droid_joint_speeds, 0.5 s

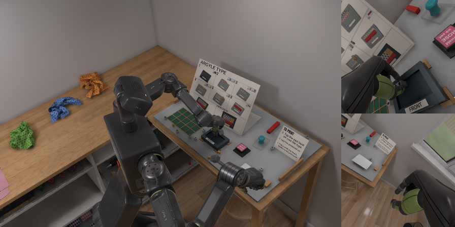R joints 102 100 -68 121 -79 83 -170, 338 -402 317, 0 0 -100, 97 26 0, 5, tips 15 32 125, 15 62 126, 7 43 74, -10 40 66, -22 39 60. L joints 82 29 -101 107 -137 94 -84, 488 133 59, -6 19 -98, -95 -30 0, 1, tips 15 -35 125, 16 -57 126, 7 -45 64, -10 -42 57, -22 -41 52. Torso joints 456. Base. Camera -121 -1043 1438, 22 70 -67, 92 -39 -11

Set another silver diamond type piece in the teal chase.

[0.00, 0.00, 0.00, 0.00, 0.00, 0.00, 0.00, 0.94, 0.000, 0.000, 0.000, 0.000, 0.000, 0.000, 0.000, 0.000, 0.000, 0.000, 0.000, 0.000, 0.000, 0.000, 0.000, -0.01, 0.02, -0.01, -0.01, -0.01, -0.03, -0.01, 1.00, 0.000, 0.006, 0.001, 0.000, -0.004, 0.002, 0.000, 0.000, 0.000, 0.000, 0.000, 0.000, 0.000, 0.000, 0.000, 0.000, 0.000, 0.000, 0.000]
